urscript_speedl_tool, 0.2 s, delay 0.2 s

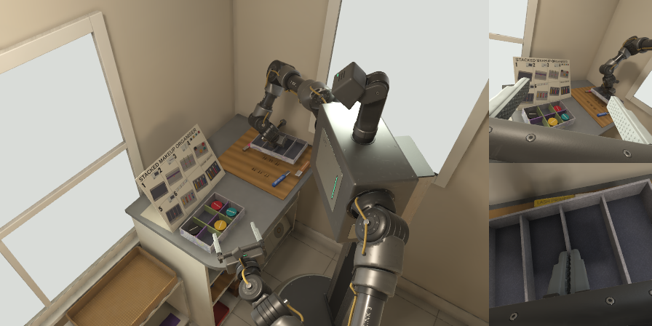R 182 1296 1454, 32 81 50, 85 -1 -52, 3. L -28 955 665, -29 7 95, 95 -8 30, 110. Base. Camera 1381, 0 70 71, 100 0 0

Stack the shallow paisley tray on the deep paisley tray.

speedl(in_tool([-0.196, -0.052, -0.133, 0.33, -0.19, -0.58]), a=5) # right
rq_move(254) # right
speedl(in_tool([0.000, 0.000, 0.000, 0.00, 0.00, 0.00]), a=5) # left
rq_move(0) # left
set_base([0.000, 0.000, 0.00])
